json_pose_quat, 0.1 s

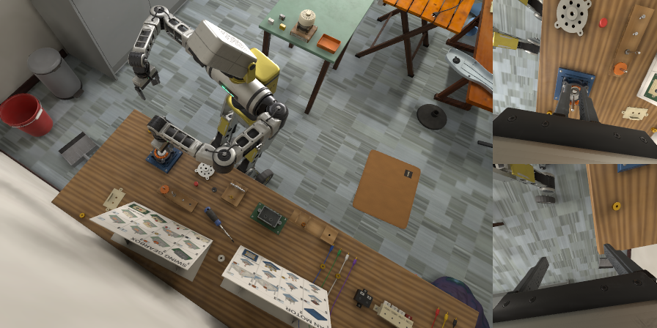R 306 -358 163, 0 0 -100, 97 26 0, 105. L 437 -40 172, -1 0 -100, 97 25 -1, 17. Base. Camera 600 582 1394, -27 -25 -93, -72 69 3
{"right": {"position": [0.306, -0.358, 0.163], "rotation": [0.000, 0.608, 0.794, -0.002], "gripper": 0.105}, "left": {"position": [0.437, -0.040, 0.172], "rotation": [0.003, -0.611, -0.791, 0.002], "gripper": 0.017}, "base": [0.000, 0.000, 0.000]}

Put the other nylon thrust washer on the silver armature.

{"right": {"position": [0.306, -0.357, 0.162]}, "left": {"position": [0.455, -0.083, 0.168], "rotation": [-0.001, -0.612, -0.791, 0.001], "gripper": 0.000}}
